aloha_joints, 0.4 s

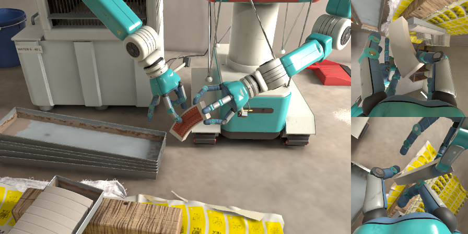R joints 72 76 -93 111 73 -21 63, 433 -257 289, 11 47 -88, 98 -17 3, 56, tips 0 -35 123, -17 0 79, 0 35 124, -97 0 108. L joints 41 -7 -36 69 -130 27 88, 459 -200 306, 31 -87 -37, 48 48 -73, 43, tips 0 28 122, 75 0 122, 0 -29 122, -76 0 122. Torso joints 24. Camera 1181 -248 767, -83 -3 -55, -3 100 0
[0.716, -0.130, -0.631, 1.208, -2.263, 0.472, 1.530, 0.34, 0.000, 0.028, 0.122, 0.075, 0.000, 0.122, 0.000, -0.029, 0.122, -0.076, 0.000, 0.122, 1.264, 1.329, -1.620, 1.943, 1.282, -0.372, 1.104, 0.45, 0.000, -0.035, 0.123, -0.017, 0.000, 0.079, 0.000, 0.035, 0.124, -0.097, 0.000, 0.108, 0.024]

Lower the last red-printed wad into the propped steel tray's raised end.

[0.722, -0.120, -0.647, 1.209, -2.262, 0.458, 2.022, 0.23, 0.000, 0.003, 0.111, 0.075, 0.000, 0.122, 0.000, 0.006, 0.104, -0.076, 0.000, 0.122, 1.215, 1.326, -1.508, 2.041, 1.079, -0.568, 1.614, 0.44, 0.000, -0.034, 0.123, -0.017, 0.000, 0.079, 0.000, 0.035, 0.124, -0.097, 0.000, 0.107, 0.024]
